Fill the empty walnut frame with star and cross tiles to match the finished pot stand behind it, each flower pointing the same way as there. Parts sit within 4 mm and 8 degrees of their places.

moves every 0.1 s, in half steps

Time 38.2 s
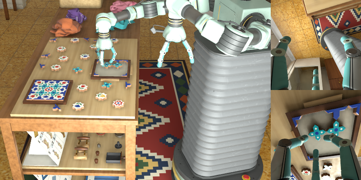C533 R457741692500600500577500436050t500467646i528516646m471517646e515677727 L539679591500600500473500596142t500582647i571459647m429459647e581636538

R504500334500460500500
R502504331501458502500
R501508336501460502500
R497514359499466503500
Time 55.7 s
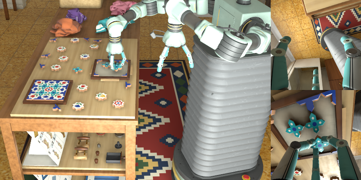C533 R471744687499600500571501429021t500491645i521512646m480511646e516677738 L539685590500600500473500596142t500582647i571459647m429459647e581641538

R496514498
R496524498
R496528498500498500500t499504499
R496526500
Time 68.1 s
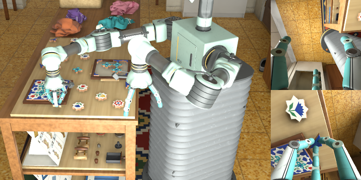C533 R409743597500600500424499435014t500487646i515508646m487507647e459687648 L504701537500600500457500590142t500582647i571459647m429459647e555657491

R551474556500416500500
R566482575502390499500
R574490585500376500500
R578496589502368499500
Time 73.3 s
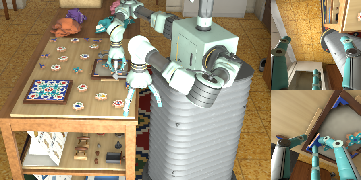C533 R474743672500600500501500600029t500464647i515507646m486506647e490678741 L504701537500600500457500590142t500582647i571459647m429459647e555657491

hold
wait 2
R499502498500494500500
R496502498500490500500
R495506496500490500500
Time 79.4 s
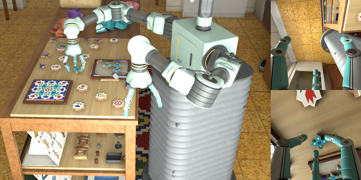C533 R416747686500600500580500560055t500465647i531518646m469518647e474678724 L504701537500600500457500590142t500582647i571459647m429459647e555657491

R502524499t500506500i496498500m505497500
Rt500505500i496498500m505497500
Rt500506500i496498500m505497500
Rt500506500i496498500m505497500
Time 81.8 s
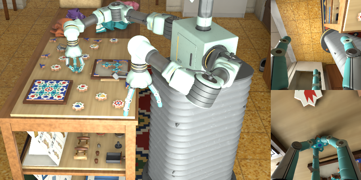C533 R416748685500600500580500560021t500492646i521512646m480512646e474679724 L503701537500600500457500590142t500582647i571459647m429459647e555657491

R517450497
R536454495500496500500
R577462493500494500500
R617470491500490500500
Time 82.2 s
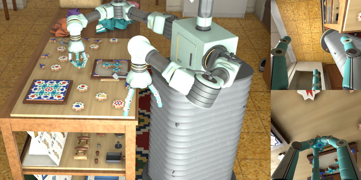C533 R422741685500600500578500562021t500492646i521512646m480512646e477676728 L503701537500600500457500590142t500582647i571459647m429459647e555657491

R649482486500486500500i491497497
R660494486500486500500
R649508486500486500500
R625518488499488498500
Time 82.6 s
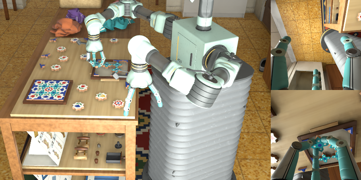C533 R444739683499600500574501568021t500492646i521512646m480512646e488677739 L504701537500600500457500590142t500582647i571459647m429459647e555657491

R589524490
R556526493
R530520496
hold
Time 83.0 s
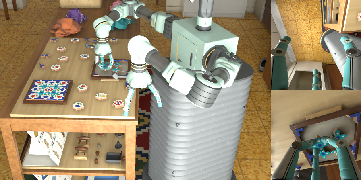C533 R456743682500600500571500570021t500492646i521512646m480512646e492679743 L503701537500600500457500590142t500582647i571459647m429459647e555657491

R506504499
hold
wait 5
Rt499505498m511495496
hold
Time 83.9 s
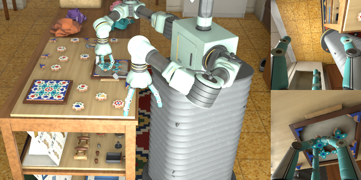C533 R456743682500600500571500570021t500492646i521512646m480512646e492679743 L503701537500600500457500590142t500582647i571459647m429459647e555657491

hold
hold
R502506499501498502500
R502514499501496502500t499504497i490497496
R503522501
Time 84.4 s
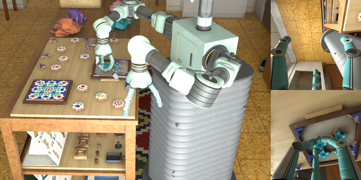C533 R456744682500600500571500570021t500492646i521512646m480512646e492679743 L503701537500600500457500590142t500582647i571459647m429459647e555657491

R503526501
R503524501500498500500
R502518499
R502510499
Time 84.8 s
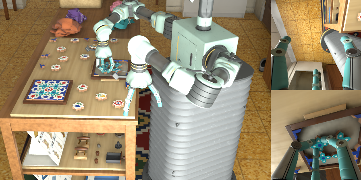C533 R456748682500600500570500572021t500492646i521512646m480511646e492680742 L503701537500600500457500590142t500582647i571459647m429459647e555657491

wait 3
Rt500502499i496499498m506498498
Rt500501500i499500500m501500500
Rt500499500i501501500m499501500
Rt500497500i502501500m498501500
Rt500496500i503502500m497502500
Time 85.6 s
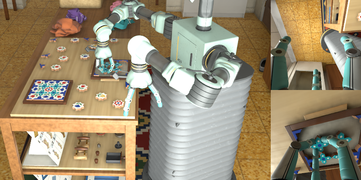C533 R456748682500600500570500572025t500490646i522513646m478512646e492680742 L503701537500600500457500590142t500582647i571459647m429459647e555657491

Rt500487500i507504500m493504500
Rt500480501i512507501m488507500
Rt500483501i508505501m492505500
Rt500490500i503502500m498502500
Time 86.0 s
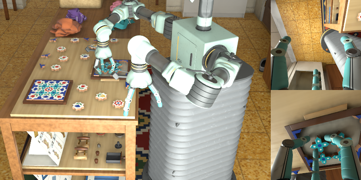C533 R456748682500600500570500572052t500471647i532519646m468518647e492680742 L503701537500600500457500590142t500582647i571459647m429459647e555657491

Ri498499500m503499500
R502490499i496498500
R502470499
R501458509500506500500
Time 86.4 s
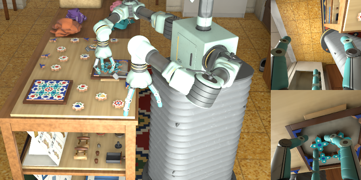C533 R456747682500600500570500572051t500467646i529517646m471517646e492680743 L503701537500600500457500590142t500582647i571459647m429459647e555657491

R499462526500518500500i499499500
R493474560500538500500
R484484601500564500500
R477490640500588500500
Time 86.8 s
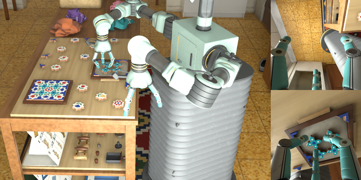C533 R455741690500600500581500559050t500467646i528516646m471517646e497680746 L503701537500600500457500590142t500582647i571459647m429459647e555657491

R474496664500602500500
R472500677502610499500e575514535
R472500680502612499500e561516525
R473502682502614499500e544516516
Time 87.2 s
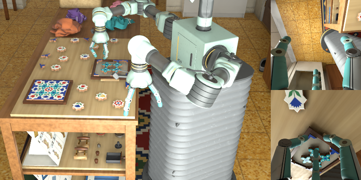C533 R449741718500600500600500503050t500467646i528516646m471517646e510682753 L504701537500600500457500590142t500582647i571459647m429459647e555658491

R472500680503614501500
R472500680503612501500
R473502682503612501500
R472502677503610501500
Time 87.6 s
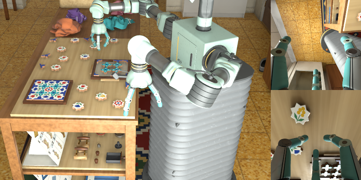C533 R444741747501600499582499443050t500467646i528516646m471517646e514683755 L504701537500600500457500590142t500582647i571459647m429459647e555657491

R473504670503606501500
R476506655503598501500
R478512635503586501500
R484516606503568501500
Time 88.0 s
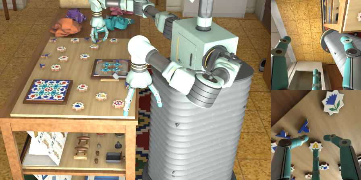C533 R440742774501600499538499407050t500467646i528516646m471517646e506681751 L503701537500600500457500590142t500582647i571459647m429459647e555658491

R488518571503546501500
R493516543503528501500
hold
R500506507
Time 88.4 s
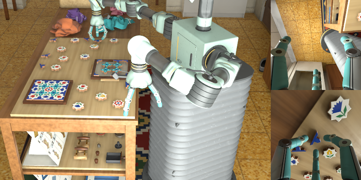C533 R438744784501600499516499401050t500467646i528516646m471517646e497681746 L503701537500600500457500590142t500582647i571459647m429459647e555658491

hold
hold
hold
hold
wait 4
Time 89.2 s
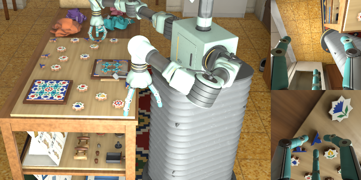C533 R437745784501600500516500401050t500467646i528516646m471517646e496681746 L503701537500600500457500590142t500582647i571459647m429459647e555657491

R502514496501488502500t500504500i496498500m504498500
R502526496501478502500
R502530496501478502500t500504500i496498500m504498500
R501522497t500504500i496498500m504497500
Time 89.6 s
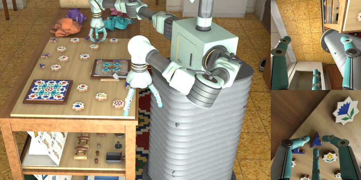C533 R437748784500600500525500403041t500472646i524514646m475515646e497682746 L504701537500600500457500590142t500582647i571459647m429459647e555658491

R501512497t500504500i496498500m504497500
R501504497500498500500t500504500i496498500m504498500
Rt500504500i496497500m504498500
R503500498t500504500i496497500m504498500
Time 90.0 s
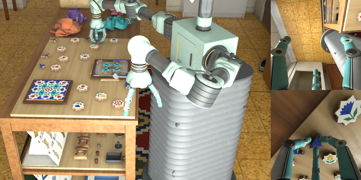C533 R437749783500600500527500404030t500477646i520511646m480512647e496682745 L503701537500600500457500590142t500582647i571459647m429459647e555658491

Rt500504500i496497500m504498500
Rt500504500i496498500m504498500
Rt500504500i496498500m504497500
Rt500504500i496498500m504497500
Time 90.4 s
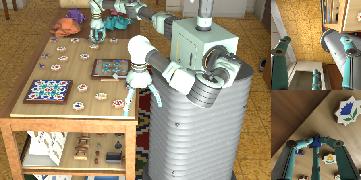C533 R437749783500600500527500404020t500482646i516509647m484509647e496682746 L504701537500600500457500590142t500582647i571459647m429459647e555658491

Rt500504500i496498500m504497500
Rt500504500i500500499m501500500
Rt500504500i500500499
Rt500502499i495497498m505498498
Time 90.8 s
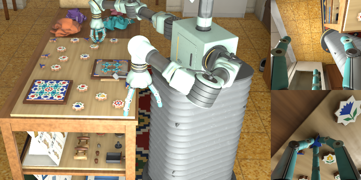C533 R437749783500600500527500404017t500486647i516509647m485509647e496682746 L503701537500600500457500590142t500582647i571459647m429459647e555657491

Rt500504498i490494496m510494495
Rt500506496i486492494m514492493
Rt500507496i487494494
Rm512495494
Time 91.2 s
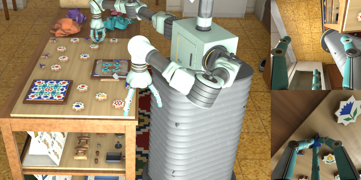C533 R437749783500600500527500404014t500486646i514507646m486507647e496682746 L503701537500600500457500590142t500582647i571459647m429459647e555657491

R503490498i488496494
R503470498
R506456490
R509452476500502500500
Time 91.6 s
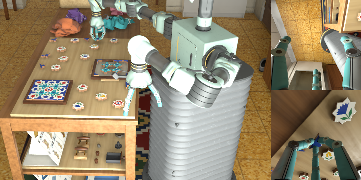C533 R437745783500600500527500404014t500486646i514507646m486507647e497681746 L503701537500600500457500590142t500582647i571459647m429459647e555658491

R516462452500506500500
R523472424500508500500
R529478402500510500500
R537484380500514500500
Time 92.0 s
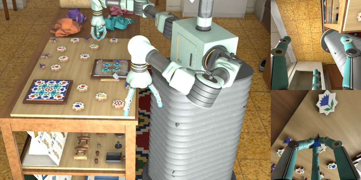C533 R441740771500600501523501403014t500486646i514507646m486507647e508681752 L504701537500600500457500590142t500582647i571459647m429459647e555657491

R545490357500516500500
R549496336498518501500e552514519
R553500322497518499500e536514511
R553502320497520499500e516514504
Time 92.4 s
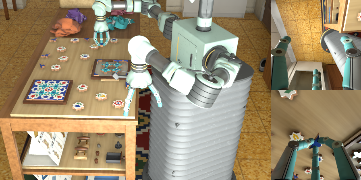C533 R448739745499600501513501401014t500486646i514507646m486507647e518683756 L504701537500600500457500590142t500582647i571459647m429459647e555658491

R553504322497520499500e496510498
R550510338497518499500m513496494
R543516358497516499500
R534522391497512499500
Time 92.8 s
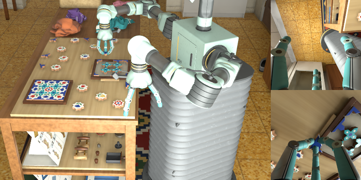C533 R456740720499600501502501400014t500486646i514507646m486507647e517684756 L503701537500600500457500590142t500582647i571459647m429459647e555657491

R523526424
R516522456497504499500
R509514479
Ri487496494
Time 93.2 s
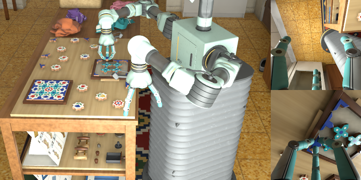C533 R458743712500600500500500400014t500486646i514507646m486507647e515684755 L503701537500600500457500590142t500582647i571459647m429459647e555657491

hold
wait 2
Rt500497500i492498497m508497497
hold
Rt500497499
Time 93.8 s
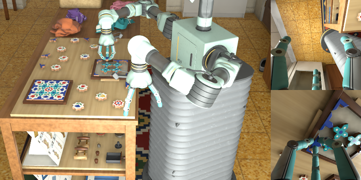C533 R458743712500600500500500400015t500484646i514507647m486506647e515684755 L503701537500600500457500590142t500582647i571459647m429459647e555657491

Rt500496499m509499496
hold
Rt500496499i494499497m506499497
Rt500495500
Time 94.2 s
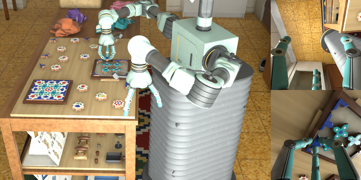C533 R458743712500600500500500400018t500480644i514506647m486506647e515684755 L503701537500600500457500590142t500582647i571459647m429459647e555657491

hold
hold
hold
Rt500492502
hold
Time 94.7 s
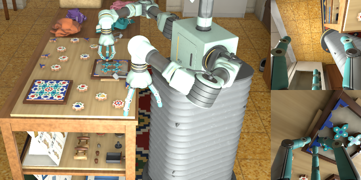C533 R458743712500600500500500400022t500474645i514506646m486506646e515684755 L503701537500600500457500590142t500582647i571459647m429459647e555657491

Rt500492501
Rt500494500
Rt500494500
hold
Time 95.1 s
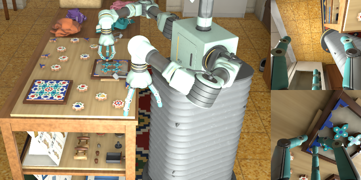C533 R458743712500600500500500400028t500464646i514506646m486506646e515684755 L503701537500600500457500590142t500582647i571459647m429459647e555657491

hold
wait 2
R503506498
R504512500
R504520500
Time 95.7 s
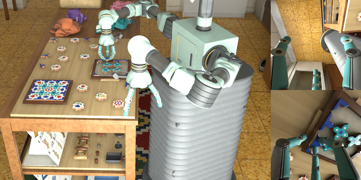C533 R458744712500600500500500400030t500462646i514506646m486506646e515684755 L503701537500600500457500590142t500582647i571459647m429459647e555657491

R504524500
R503522498
R502518499
R502510499
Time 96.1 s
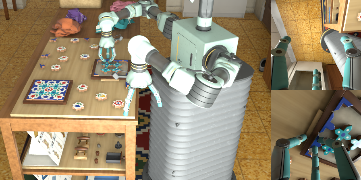C533 R459747712500600500500500400030t500462646i514506646m486506646e515684755 L503701537500600500457500590142t500582647i571459647m429459647e555657491

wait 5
R503504501
hold
hold
hold
Ri497500499m503500499
Ri500500501m501500500
Rt500498500i501501500m499501500
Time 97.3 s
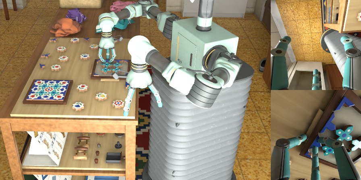C533 R459748712500600500500500400030t500462646i514506646m485506646e515684755 L504701537500600500457500590142t500582647i571459647m429459647e555657491

Rt500497500i502501500m498501500
Rt500495500i503502499m497502500
Rt500492500i511507500m489507500
Rt500490500i520513500m480513500
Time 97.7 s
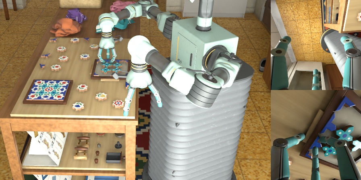C533 R459748713500600500500500400047t500455646i521511646m478511647e515684755 L503701537500600500457500590142t500582647i571459647m429459647e555657492

Rt500495500i517511501m484511500
Rt500501500
Rt500504500i504503500
R502490499t500506500m499502500
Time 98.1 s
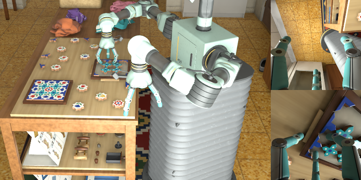C533 R459748712500600500500500400068t500454646i535520647m465520647e515684755 L503701537500600500457500590142t500582647i571459647m429459647e555657491

R502470499t500505500
R503456505
R503454517500502500500
R504462546502506499500
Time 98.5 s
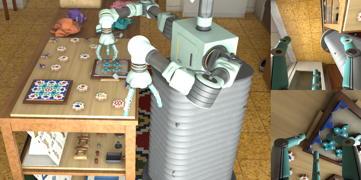C533 R459742714500600500499500400066t500458646i535520646m465521647e516684755 L503701537500600500457500590142t500582647i571459647m429459647e555657491

R503470586502510499500
R503478625500512500500e553510516
R504486652500514500500e555512515
R504494664500516500500
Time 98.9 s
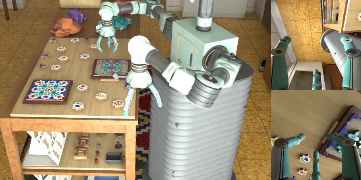C533 R458738734500600499493500400066t500458646i535520646m465521647e523685758 L504701537500600500457500590142t500582647i571459647m429459647e555658492

R504498668502518499500
R503500671502518499500
R503500671503516501500
R504500668503516501500e492494498
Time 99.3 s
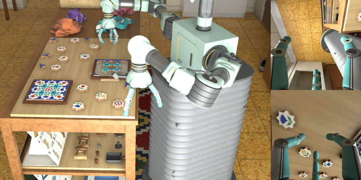C533 R458738758501600499484499401066t500458646i535520646m465521647e528684759 L503701537500600500457500590142t500582647i571459647m429459647e555657491

R505500661503516501500
R505502645503514501500
R504502624503512501500
R502502596503510501500
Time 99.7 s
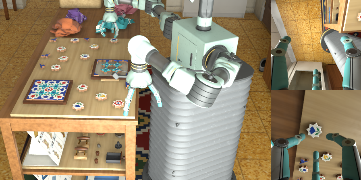C533 R459738783501600499476499403066t500458646i535520646m465521647e524683758 L503701537500600500457500590142t500582647i571459647m429459647e555657491

R499500567
R501500541503504501500
hold
R502500508
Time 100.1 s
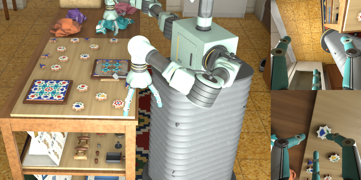C533 R458738792500600500473500404066t500458646i535520646m465521647e519682757 L503701537500600500457500590142t500582647i571459647m429459647e555657491

hold
hold
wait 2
B497498505
B492493515
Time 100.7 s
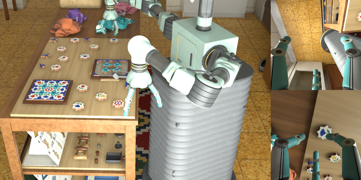C533 R458738792500600500473500404066t500458646i535520646m465521647e519682757 L504701537500600500457500590142t500582647i571459647m429459647e556657492

B486487527
B480482538
B475477548
B470472558
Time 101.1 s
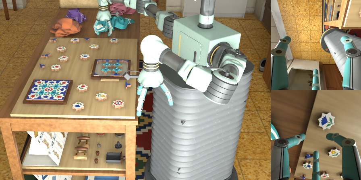C533 R446738789500600500483500402066t500458646i535520646m465521647e510682759 L517701539500600500448500586142t500582647i571459647m429459647e573657499

B467468566
B463465573
B461462579
B459460583
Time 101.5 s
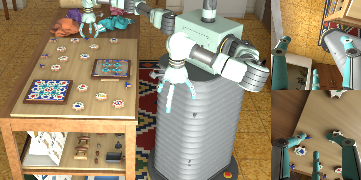C533 R422738777500600500503500400066t500458646i535520646m465521647e491682762 L542701547500600500432500574142t500582647i571459647m429459647e605657519

B458458585
B457458585
B458458584
B460460582
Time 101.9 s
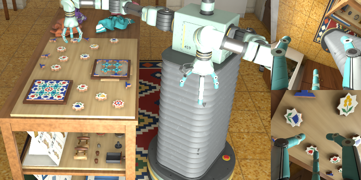C533 R398738759500600500526500404066t500458646i535520646m465521647e468682759 L569701564500600500417500556142t500582647i571459647m429459647e636657551

B462462578
B464465572
B467469564
B471474556
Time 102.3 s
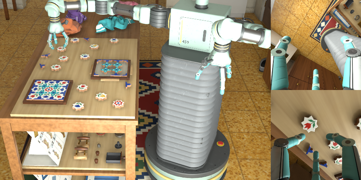C533 R381738738500600500546500411066t500458646i535520646m465521647e449682753 L588701582500600500407500537142t500582647i571459647m429459647e657658584

B476478547
B482483536
B488488525
B493494513
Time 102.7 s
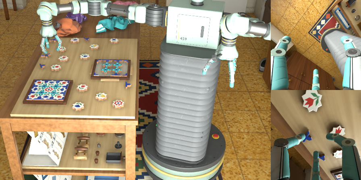C533 R373738726500600500555500416066t500458646i535520646m465521647e440682748 L596701593500600500404500527142t500582647i571459647m429459647e665658602

hold
hold
hold
hold
